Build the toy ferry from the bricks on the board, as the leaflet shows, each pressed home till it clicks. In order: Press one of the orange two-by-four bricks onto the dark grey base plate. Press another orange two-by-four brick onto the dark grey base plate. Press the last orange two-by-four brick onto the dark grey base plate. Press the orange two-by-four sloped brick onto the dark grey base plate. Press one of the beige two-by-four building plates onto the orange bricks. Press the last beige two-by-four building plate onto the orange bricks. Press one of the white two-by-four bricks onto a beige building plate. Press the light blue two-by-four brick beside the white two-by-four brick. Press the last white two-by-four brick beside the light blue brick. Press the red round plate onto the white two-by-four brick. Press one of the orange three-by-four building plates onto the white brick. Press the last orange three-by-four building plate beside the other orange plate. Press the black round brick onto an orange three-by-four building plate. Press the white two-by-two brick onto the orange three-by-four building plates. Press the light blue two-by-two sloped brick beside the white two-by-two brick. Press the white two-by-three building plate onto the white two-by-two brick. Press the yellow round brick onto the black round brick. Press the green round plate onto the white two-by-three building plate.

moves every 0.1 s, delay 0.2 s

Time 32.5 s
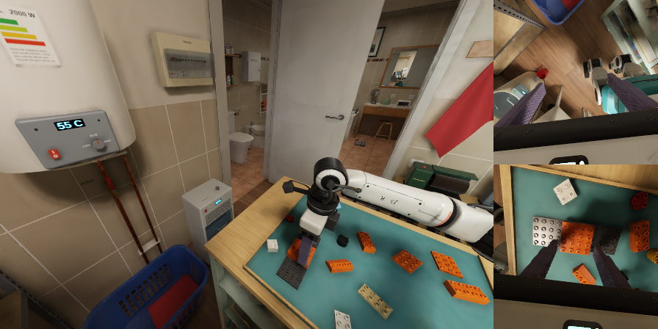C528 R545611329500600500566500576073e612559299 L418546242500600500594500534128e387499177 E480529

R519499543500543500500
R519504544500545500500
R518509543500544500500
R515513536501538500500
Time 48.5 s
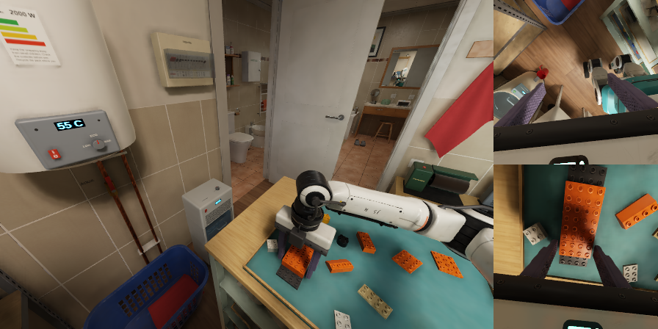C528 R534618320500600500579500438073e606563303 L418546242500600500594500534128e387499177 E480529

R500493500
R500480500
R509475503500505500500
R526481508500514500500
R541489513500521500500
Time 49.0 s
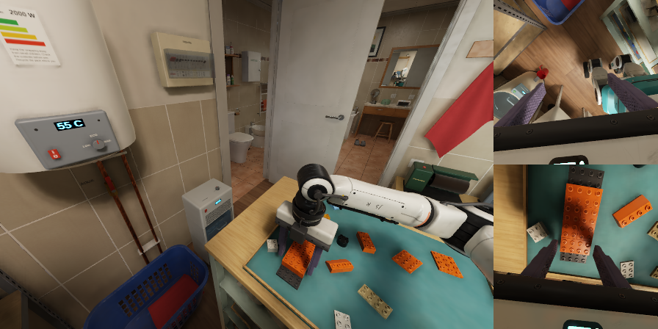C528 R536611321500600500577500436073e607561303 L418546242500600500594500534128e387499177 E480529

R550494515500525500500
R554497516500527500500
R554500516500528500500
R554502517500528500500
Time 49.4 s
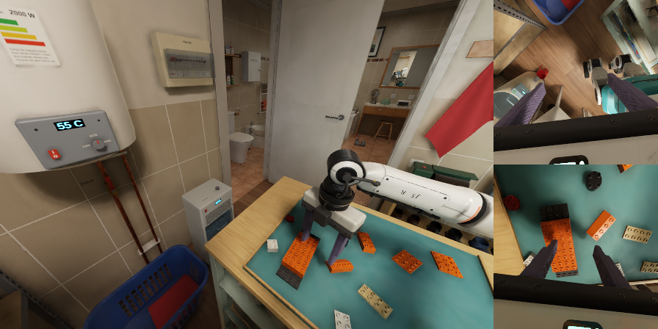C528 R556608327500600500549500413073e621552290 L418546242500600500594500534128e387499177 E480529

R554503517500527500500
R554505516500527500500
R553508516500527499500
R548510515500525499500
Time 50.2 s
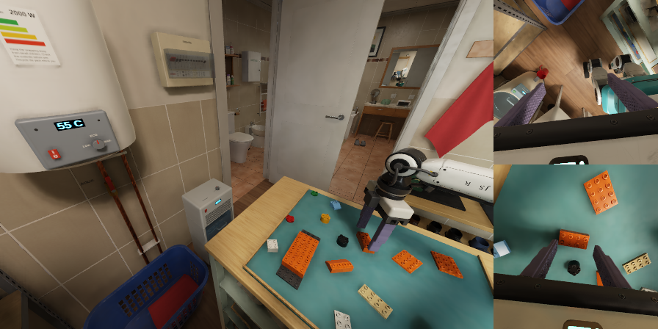C528 R597614340500600500478500402073e631540273 L418546242500600500594500534128e387499177 E480529

hold
hold
hold
R499506501
R498511501
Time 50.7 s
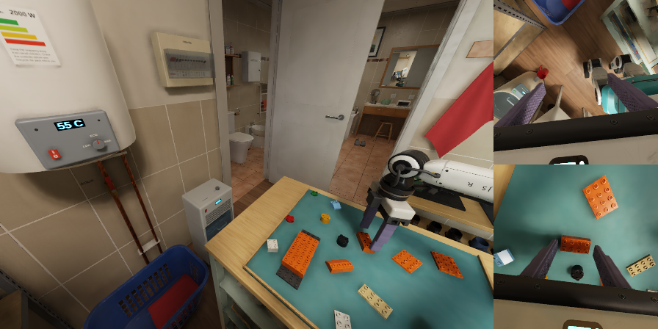C528 R598614340500600500477500403073e631540273 L418546242500600500594500534128e387499177 E480529

R499514500
R500513500
R500508500
hold
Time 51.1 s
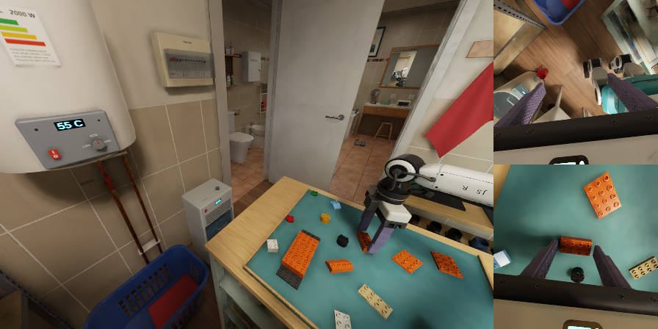C528 R597619340500600500477500403073e631541274 L418546242500600500594500534128e387499177 E480529

hold
R500500500
R500500500500500500476
hold
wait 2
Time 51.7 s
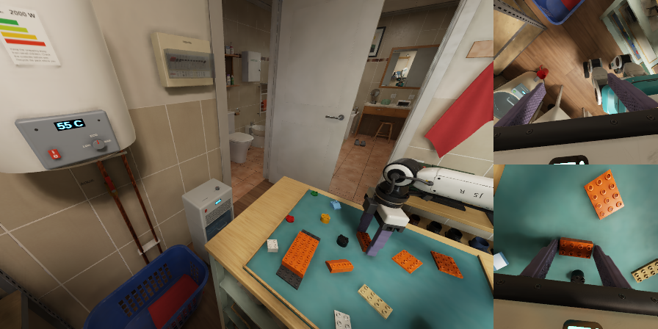C528 R597620340500600500477500403073e631541274 L418546242500600500594500534128e387499177 E480529

hold
hold
R500499500
R500492500
R497485499500498500500
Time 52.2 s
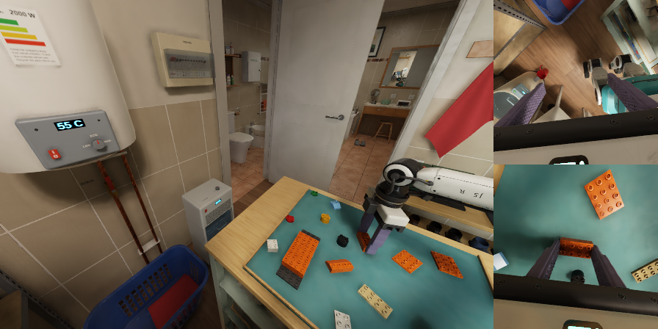C528 R597620340500600500477500403062e631541274 L418546242500600500594500534128e387499177 E480529

R482481494500490500500
R464480487500482500500
R451482482500477500500
R445487479499474500500
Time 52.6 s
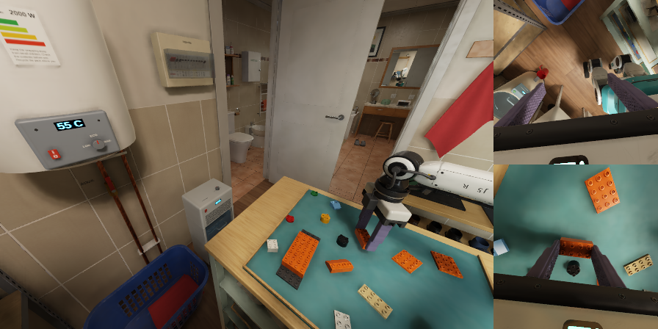C528 R589612337500600501491501400062e631541274 L418546242500600500594500534128e387499177 E480529

R443491478499472500500
R441495478499472500500e483520530
R441498478499473501500e478520533
R441499479499473501500e472522536
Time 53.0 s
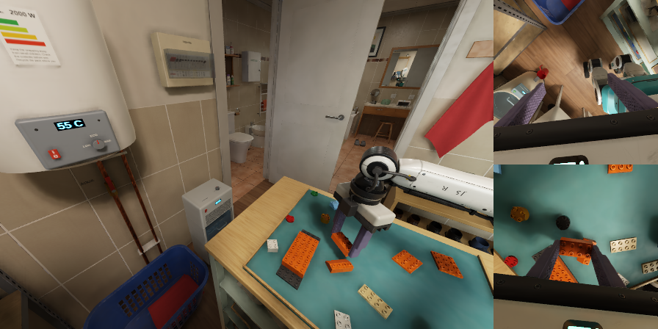C528 R564608327501600500532500405062e625549285 L418546242500600500594500534128e387499177 E480529

R441502478499473500500
R443505479500474500500
R452508482500477501500e464516528
R463508486500483501500e472504521
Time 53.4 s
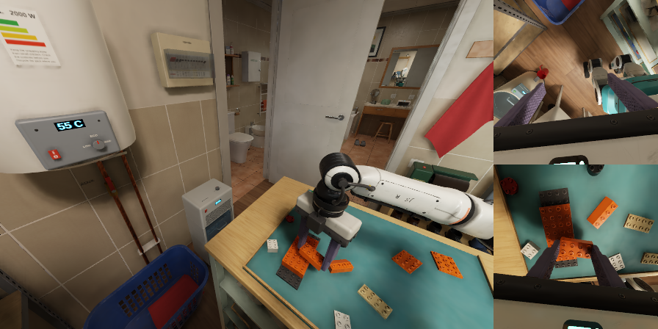C528 R539609318501600500567500426062e609559301 L418546242500600500594500534128e387499177 E480529

R480505492500491501500e486499511
R494502498
hold
R501500500
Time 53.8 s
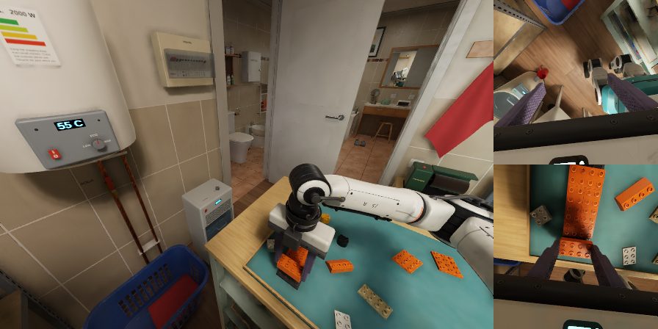C528 R529611314500600501579500438062e602560307 L418546242500600500594500534128e387499177 E480529

hold
R500504500
R501509500
R501513500
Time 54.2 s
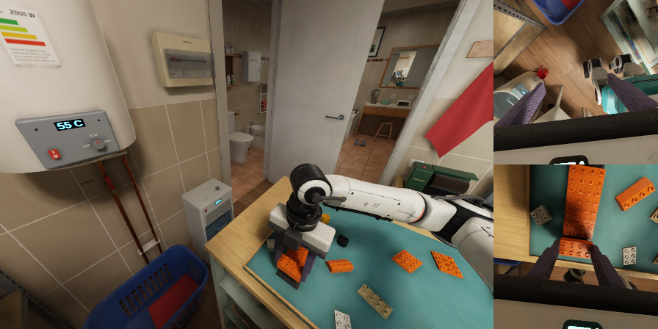C528 R529611314500600500578500438062e602560307 L418546242500600500594500534128e387499177 E480529

R501515500
R501511500
R500505501
R500504500
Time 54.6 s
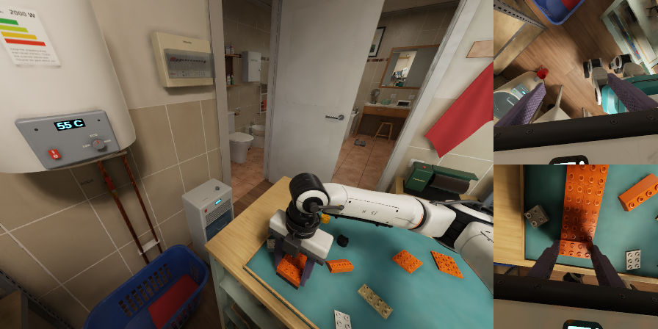C528 R529617314500600500578500438062e603562305 L418546242500600500594500534128e387499177 E480529

R500506500
R500509500
R500512500
R500513500
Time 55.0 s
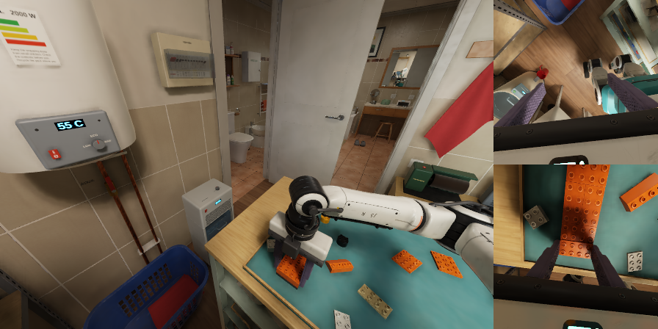C528 R529618315500600501578501438062e603563306 L418546242500600500594500534128e387499177 E480529

R500511500499500500500
R500506500
R500501500
R500500500
hold
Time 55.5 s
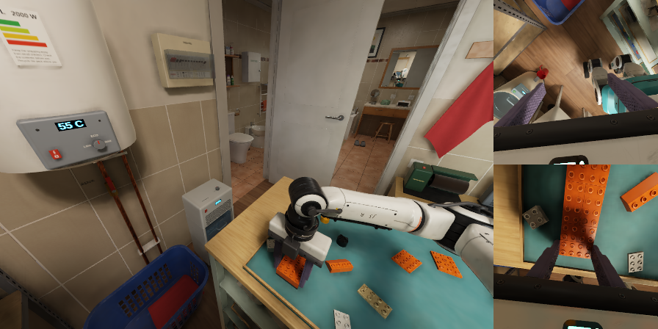C528 R529618314500600500578500438062e603563305 L418546242500600500594500534128e387499177 E480529

hold
hold
R500500499500500500511
hold
hold
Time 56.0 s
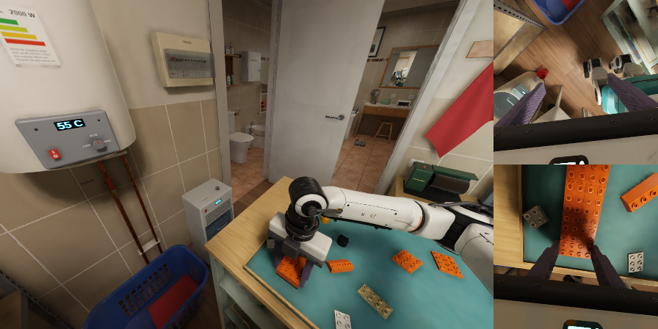C528 R529618314500600501579500438062e603563305 L418546242500600500594500534128e387499177 E480529

hold
R500492500
R500479500
R509475502500494500500
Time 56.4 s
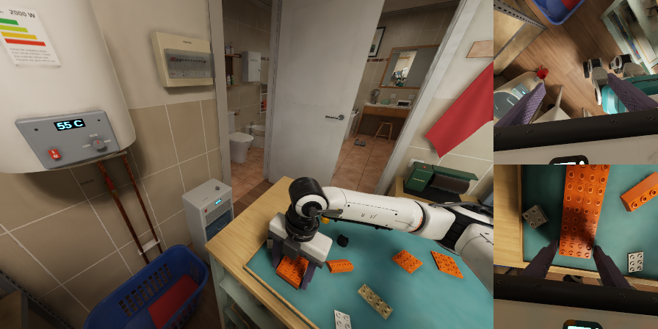C528 R529617314500600500578500438073e603562305 L418546242500600500594500534128e387499177 E480529

R525480505499485500500
R540488508499478500500
R548496509500473500500
R551502509500471500500
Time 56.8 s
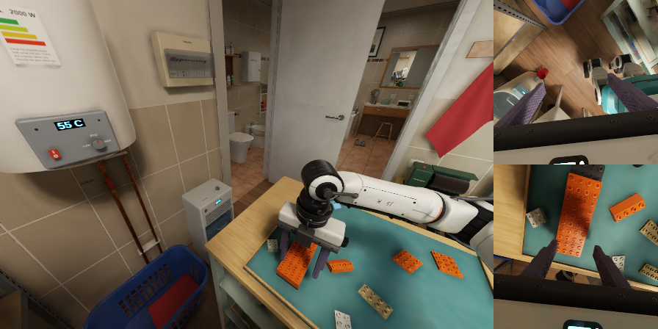C528 R539608316500600500589500455073e611556300 L418546242500600500594500534128e387499177 E480529

R552507510500470500500
R547511509500473499500
R536513507500478499500
R523511505501485500500
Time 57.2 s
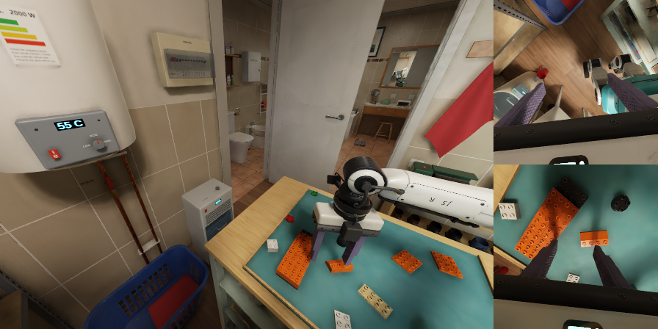C528 R561611320500600499600500496073e626547283 L418546242500600500594500534128e387499177 E480529

R510506502501493500500
hold
hold
hold
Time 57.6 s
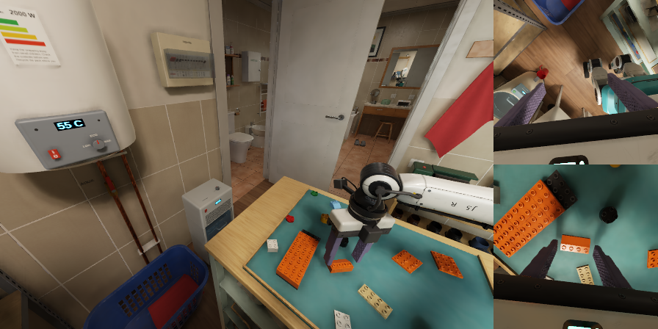C528 R567614321500600500599500510073e629544279 L418546242500600500594500534128e387499177 E480529

R500505500
R500511500
R500514500
R499513500
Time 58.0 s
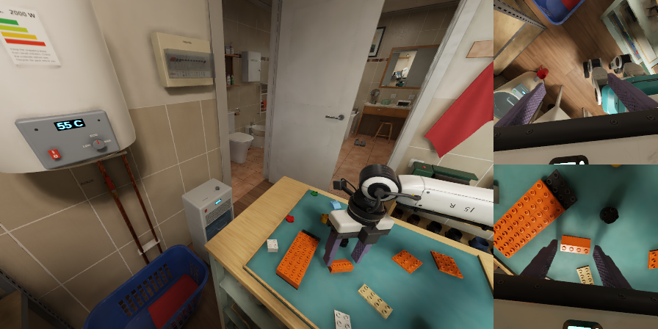C528 R567616321500600500599500510073e629545279 L418546242500600500594500534128e387499177 E480529

R500508500
R500502500
hold
hold
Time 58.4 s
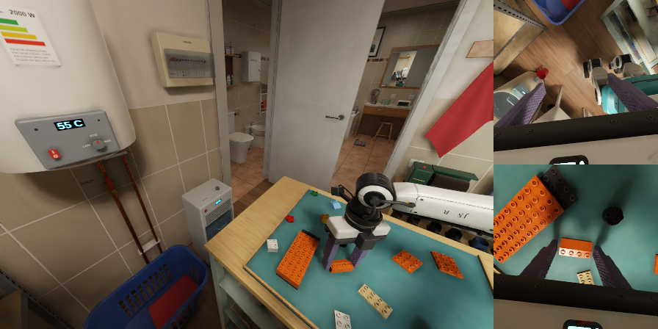C528 R567620321500600500599500510073e629545279 L418546242500600500594500534128e387499177 E480529

R500500500500500500476
hold
hold
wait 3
R500499500
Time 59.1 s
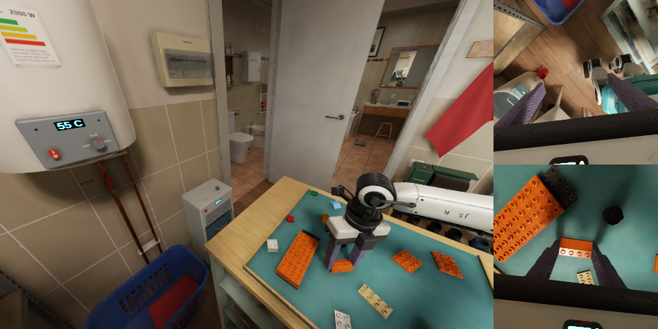C528 R567620321500600500600500510062e629545279 L418546242500600500594500534128e387499177 E480529

R500492500
R499484502500502500500
R496476507500510500500
R493471514499519500500
R487474524499525500500
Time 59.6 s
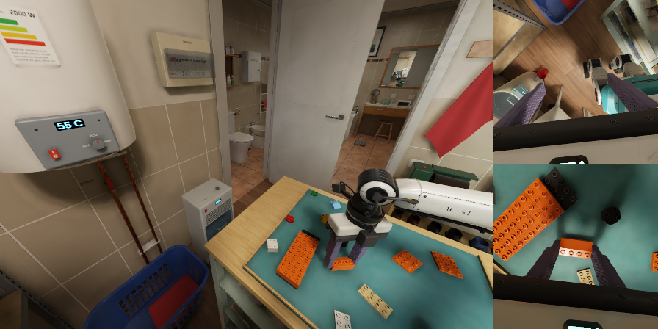C528 R567615322500600500600500507062e628545280 L418546242500600500594500534128e387499177 E480529

R483482533500528500500e478513533
R480494538500529499500e475513534
R480505538500528499500
R484513531501524500500
